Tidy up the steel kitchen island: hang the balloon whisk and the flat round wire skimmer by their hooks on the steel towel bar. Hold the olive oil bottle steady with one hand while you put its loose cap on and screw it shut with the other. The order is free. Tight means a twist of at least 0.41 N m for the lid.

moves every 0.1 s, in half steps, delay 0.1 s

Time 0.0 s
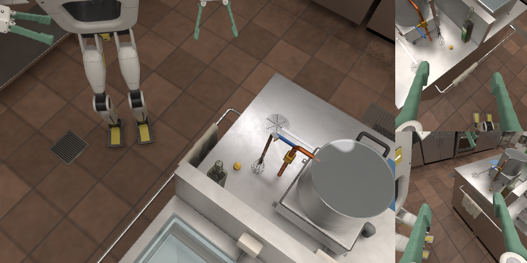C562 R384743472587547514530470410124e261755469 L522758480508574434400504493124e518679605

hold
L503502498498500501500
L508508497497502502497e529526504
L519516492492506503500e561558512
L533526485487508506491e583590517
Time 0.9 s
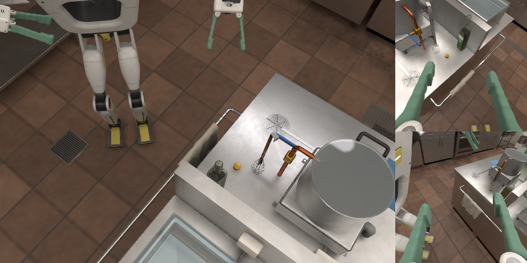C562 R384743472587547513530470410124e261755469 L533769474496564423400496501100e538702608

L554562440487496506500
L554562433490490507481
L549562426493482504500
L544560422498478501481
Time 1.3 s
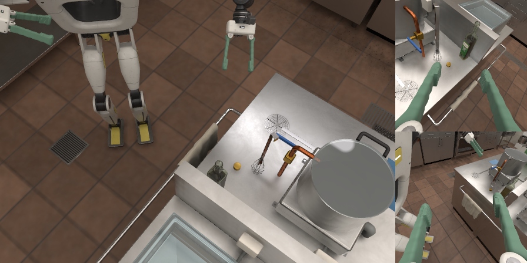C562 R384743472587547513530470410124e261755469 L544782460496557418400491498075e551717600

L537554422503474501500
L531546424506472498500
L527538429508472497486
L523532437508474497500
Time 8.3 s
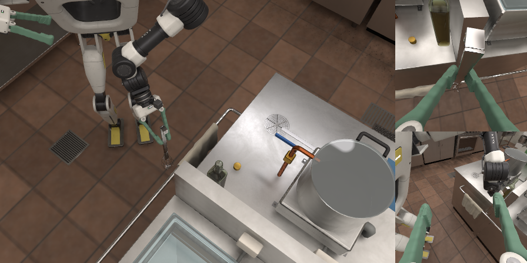C562 R384743472587547514531470410124e261755469 L474821408539572443418500443016e497718475

L430580489500490500500
L437582485500488500500
L443582480500486500500
L453580473498482501500
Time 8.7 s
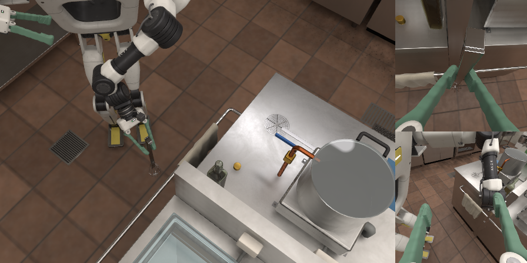C562 R384743472587548514530470410124e261755469 L460839405544573447423500436016e476732467

L467574469497480499500
L478562467497480499500
L488548467498480501500
L497534473498484501500
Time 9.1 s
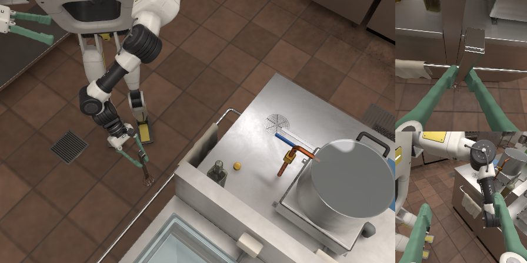C562 R384743472587548514530470410124e261755469 L453854398552572454434500425016e459750465

L502518482497490499500
L502508489497494499500
hold
hold
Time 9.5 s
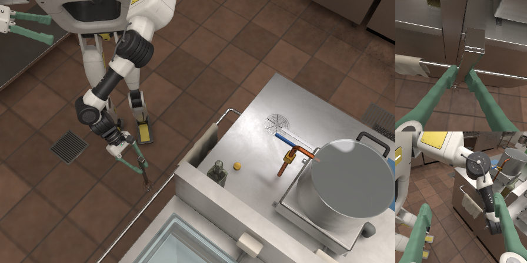C562 R384743472587547514530470410124e261755469 L453858395555572458440499420016e451759467

hold
R500506500 L501506502
R501520497503500501500e500520493 L499524503503500501500e506522491
R499536496e502540484 L499544506e511538483
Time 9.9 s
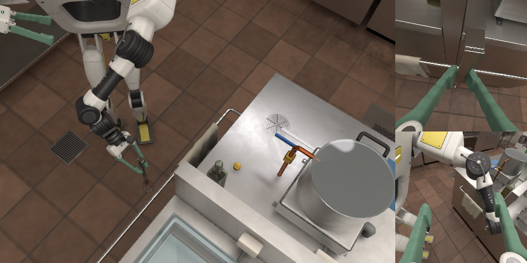C562 R384743472587547514530470410124e261755469 L453859395555572458440499420016e451759467

R499550496e502554482 L501558504e512550478
R501552497e500554486 L501550497499500498500e508548480
R500550500e500552486 L500548500e508548483
R499540503e502546484 L500536500e511538483
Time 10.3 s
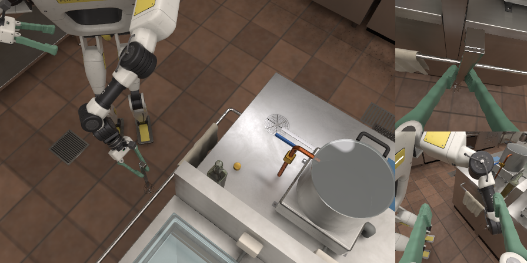C562 R384755471587548514530472409124e261766466 L453871396555572459440501420016e453769463

R501536504e503542486 L501530497e511534483
R499540503e503544486 L501536497e509538484
R499540503e503544486 L501536497e508538487
R499536503e504540488 L501530497e508534487
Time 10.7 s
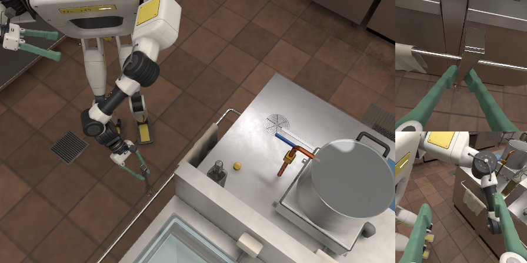C562 R384763471587548514530471409124e262776463 L453879395555572459440500420016e455778460

R499524503497500499500e506532487 L501518497497500499500e508526490
R501508504 L501504497e506510494
L501496497
hold
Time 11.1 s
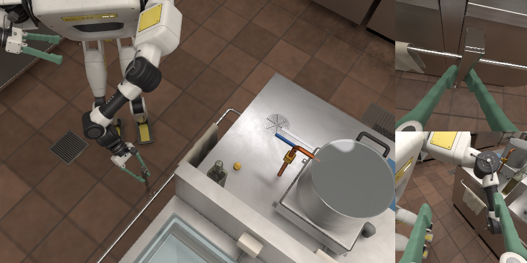C562 R384767472587547513530470409124e263782461 L453882395555572458440499420016e457783458

hold
R499502498
hold
L503508501
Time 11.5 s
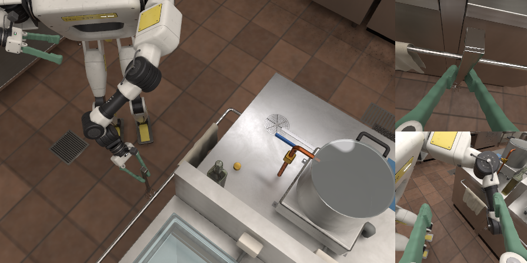C562 R384767472587547513530470409124e263782461 L453882395555572458440500420016e457783458

L504518499
L507536496
L510552493500502500500
L515566490499504498500
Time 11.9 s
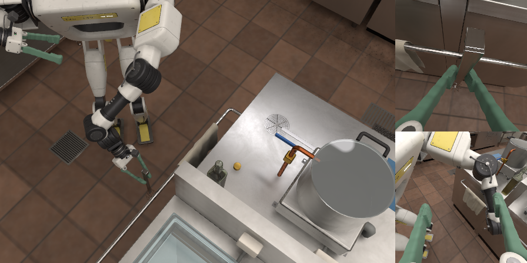C562 R384767472587548513530470409124e263782461 L454888394555572458440500420016e456786458

L517574489
L517574489500504500500e505568511
L520570487e516570513
L525560483e517562515
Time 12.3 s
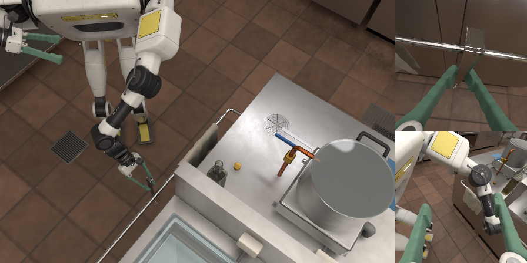C562 R384767472587548513530470409124e263782461 L458903392555571457438500421016e455799460

L530548480e516550513
L529534478e517536511
L525526481e514528507
L520518484e510520508
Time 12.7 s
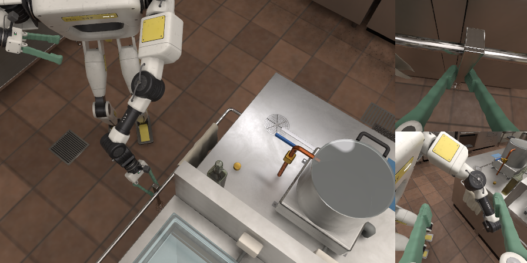C562 R384767472587548513530470409124e263782461 L464913387555571457438500422016e458810463

L514518488e506518508
L507520493e498520508
L503522498
L500522500
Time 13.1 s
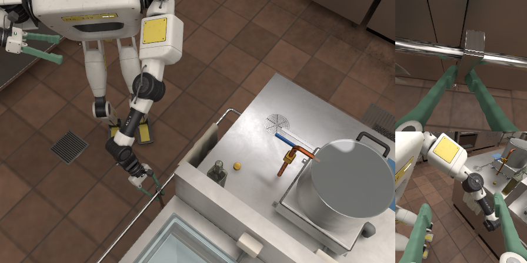C562 R384767472587548513530470409124e263782461 L467917385555571456438500422016e458815465

L500518500
L498516501500502500500
L498510501
L498506501
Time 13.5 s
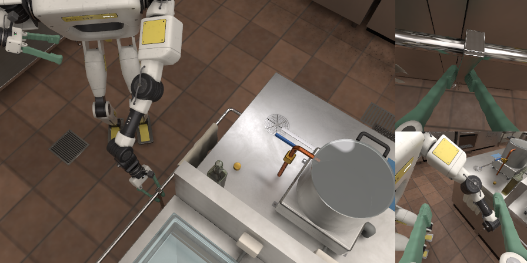C562 R384767472587548513530470409124e263782461 L467920385555571456438500422016e457818467

hold
hold
L498506501500500500523
hold
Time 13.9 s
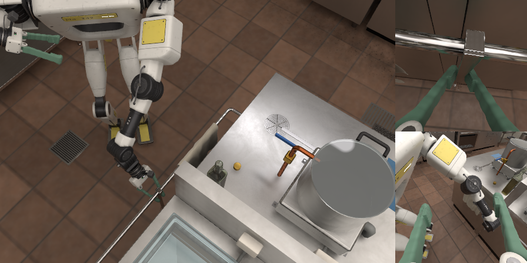C562 R384767472587547513530470409124e263782461 L467920385555571456438500422016e457818467

hold
hold
hold
hold
hold
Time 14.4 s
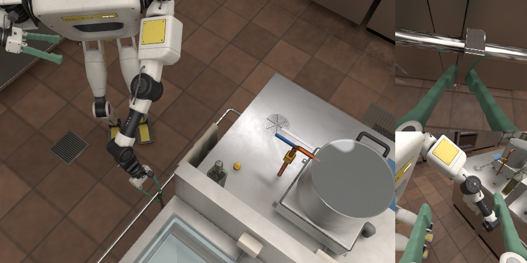C562 R384767472587548513530470409124e263782461 L467921385555571456438500422023e456819467

hold
hold
hold
hold
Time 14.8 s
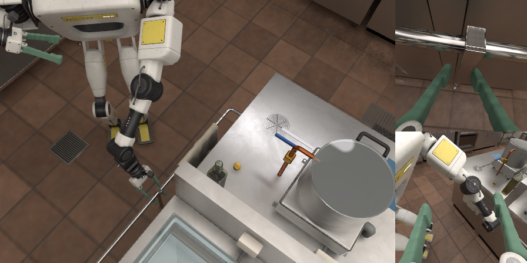C562 R384767472587547513530470409124e263782461 L467921385555571456438500422040e456819467

L493496504
L484490513
L471480524
L459470532
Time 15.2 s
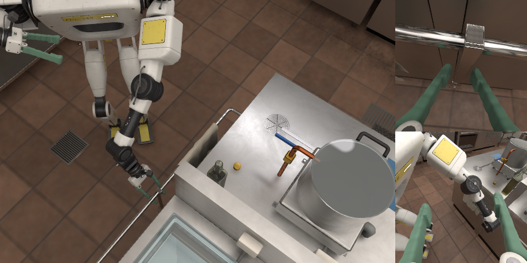C562 R384767472587547513530470409124e263782461 L465920386555571456437500422040e457818466

L454458536502502503500
L457444533503504505503
L473428525504506507500
L492418517506510508505e573446480
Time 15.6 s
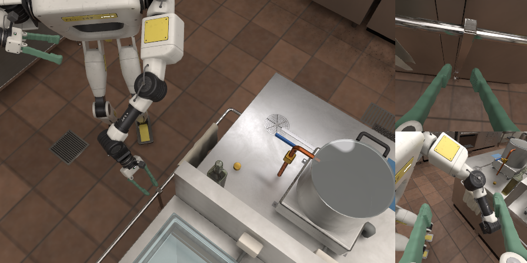C562 R384767472587547513530470409124e263782461 L456911393552572455436499423040e462811463

L512408511506514508500e589428482
L528404510506518506500e584400482
L543402510506520501500e575376486
L554404512503522498504e570368497
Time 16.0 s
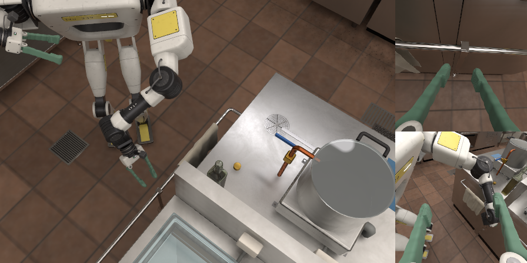C562 R384767472587547513530470409124e263782461 L457892396543576452428497431045e479794459

L558408512502522496500e576384509
L563410511502520496500e587406521
L567412510501520494500
L569412507498520494504
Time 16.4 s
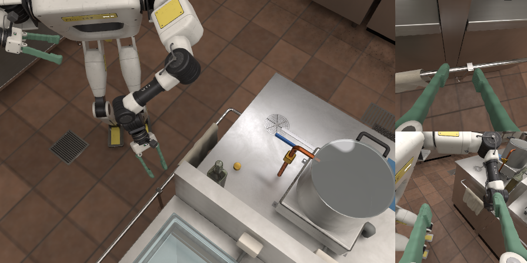C562 R384767472587547513530470409124e263782461 L469872399536576446417499444049e495771460

L569414507497520492500
L569414507496520493500
L570416504494520494500e595448566
L570416501491520494500e596454578
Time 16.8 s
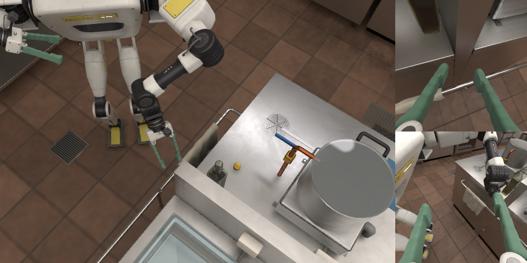C562 R384767472587547513530470409124e263782461 L484853401531573439410502457053e516757471

L569414499489520495500e596466585
L571416498489518495503e594478594
L569414495486516497500e590492599
L568416493483516497500e584502605
